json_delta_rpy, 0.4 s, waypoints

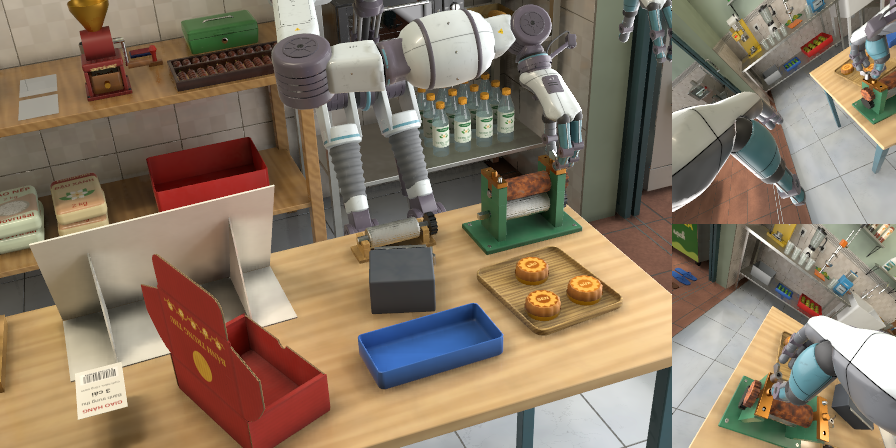R 711 120 180, 0 0 -100, 100 -7 0, 39, tips 22 27 154, 30 87 154, 6 87 155. L 545 423 300, 0 0 -100, -100 0 0, 119, tips 21 14 152, 30 -130 154, 6 -130 154. Base. Camera 2025 -712 959, -83 23 -51, 31 95 -9

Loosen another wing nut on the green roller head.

{"right": {"position": {"x": -6.7, "y": 2.8, "z": -2.1}, "rotation": {"roll": -0.2, "pitch": 0.0, "yaw": -25.6}, "grip": 0.23, "thumb": {"thumb_x": -0.7, "thumb_y": 10.3, "thumb_z": -2.0}, "index": {"index_x": 0.0, "index_y": -5.1, "index_z": -1.0}, "middle": {"middle_x": 0.0, "middle_y": -4.0, "middle_z": -1.0}}, "left": {"position": {"x": 0.1, "y": -0.1, "z": -0.2}}, "base": {"forward": 0.0, "left": -0.1, "turn_left": 0.0}}
